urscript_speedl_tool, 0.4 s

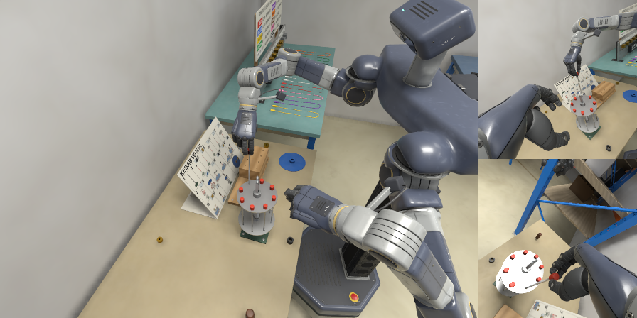R 14 599 645, -2 100 -1, -19 -1 -98, 7, tips 16 34 124, 24 57 125, 6 56 125, -10 43 56, -22 42 51. L 146 516 348, 2 91 42, 76 25 -59, 50, tips 14 -14 124, 24 -79 126, 6 -80 125, -10 -40 66, -21 -39 60. Base. Camera 1753, -3 71 71, 100 4 0

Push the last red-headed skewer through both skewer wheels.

speedl(in_tool([-0.001, 0.002, 0.026, 0.00, 0.00, 0.00]), a=5) # right
rq_move(255) # right
set_thumb([0.000, 0.000, 0.000]) # right
set_index([-0.002, -0.003, -0.002]) # right
set_middle([0.001, 0.002, 0.000]) # right
set_ring([0.000, 0.000, 0.000]) # right
set_little([0.000, 0.000, 0.000]) # right
speedl(in_tool([0.000, 0.000, 0.000, 0.00, 0.00, 0.00]), a=5) # left
rq_move(122) # left
set_thumb([0.000, 0.000, 0.000]) # left
set_index([0.000, 0.000, 0.000]) # left
set_middle([0.000, 0.000, 0.000]) # left
set_ring([0.000, 0.000, 0.000]) # left
set_little([0.000, 0.000, 0.000]) # left
set_base([0.000, 0.000, 0.000])
